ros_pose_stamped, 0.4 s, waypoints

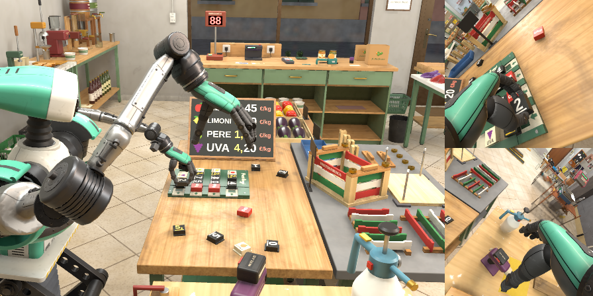R 515 -153 462, 0 0 -100, 100 0 0, 96, tips 15 -12 123, 21 106 124, 4 106 125, -13 107 122, -28 104 102. L 354 489 69, 1 0 -100, -100 -2 -1, 32, tips 15 -24 124, 23 -71 125, 6 -71 125, -10 -42 56, -22 -42 51. Base. Camera 524 -1048 775, -1 94 -35, 100 2 2
right_pose: {position: {x: 0.5148, y: -0.1532, z: 0.4621}, orientation: {x: -0.707, y: -0.707, z: 0.001, w: 0.001}}
right_gripper: {position: 0.0960}
right_thumb: {thumb_x: 0.0149, thumb_y: -0.0120, thumb_z: 0.1231}
right_index: {index_x: 0.0211, index_y: 0.1056, index_z: 0.1242}
right_middle: {middle_x: 0.0039, middle_y: 0.1063, middle_z: 0.1253}
right_ring: {ring_x: -0.0125, ring_y: 0.1067, ring_z: 0.1216}
right_little: {little_x: -0.0282, little_y: 0.1044, little_z: 0.1022}
left_pose: {position: {x: 0.3543, y: 0.4887, z: 0.0687}, orientation: {x: -0.714, y: 0.700, z: -0.003, w: 0.006}}
left_gripper: {position: 0.0318}
left_thumb: {thumb_x: 0.0153, thumb_y: -0.0245, thumb_z: 0.1239}
left_index: {index_x: 0.0232, index_y: -0.0713, index_z: 0.1248}
left_middle: {middle_x: 0.0062, middle_y: -0.0713, middle_z: 0.1247}
left_ring: {ring_x: -0.0100, ring_y: -0.0420, ring_z: 0.0561}
left_little: {little_x: -0.0218, little_y: -0.0417, little_z: 0.0506}
base: {forward: 0.0000, left: 0.0000, turn_left: 0.000}

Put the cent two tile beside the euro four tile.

right_pose: {position: {x: 0.5155, y: -0.1533, z: 0.4618}, orientation: {x: -0.707, y: -0.707, z: 0.000, w: 0.000}}
left_pose: {position: {x: 0.3390, y: 0.4948, z: 0.0569}, orientation: {x: -0.713, y: 0.701, z: -0.002, w: 0.003}}
left_gripper: {position: 0.0172}
left_thumb: {thumb_x: 0.0170, thumb_y: -0.0427, thumb_z: 0.1194}
left_index: {index_x: 0.0225, index_y: -0.0625, index_z: 0.1230}
left_middle: {middle_x: 0.0059, middle_y: -0.0622, middle_z: 0.1214}
left_ring: {ring_x: -0.0105, ring_y: -0.0415, ring_z: 0.0568}
left_little: {little_x: -0.0210, little_y: -0.0409, little_z: 0.0511}
base: {forward: 0.0003, left: -0.0002, turn_left: 0.001}
